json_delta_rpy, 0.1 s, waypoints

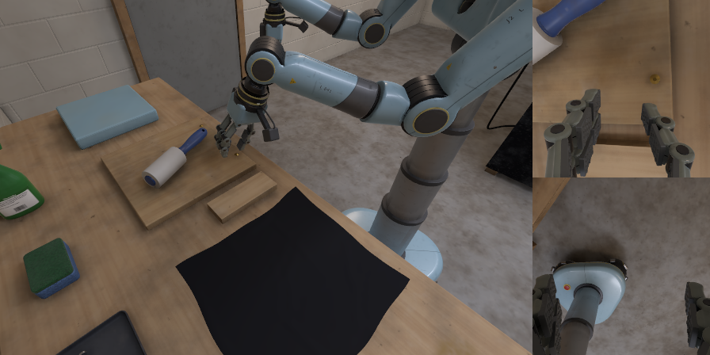R 515 -241 990, 0 0 -100, 0 -100 0, 104. L 595 196 978, 38 -6 -92, -76 -60 -27, 40. Camera 465 713 1388, 7 -71 -70, -100 -8 -2

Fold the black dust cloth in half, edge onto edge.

{"right": {"position": {"x": 0.1, "y": 0.1, "z": 0.6}, "rotation": {"roll": 0.0, "pitch": -0.1, "yaw": 0.0}}, "left": {"position": {"x": -48.6, "y": 11.7, "z": -7.7}, "rotation": {"roll": -5.6, "pitch": 6.6, "yaw": 20.6}, "grip": 0.41}}
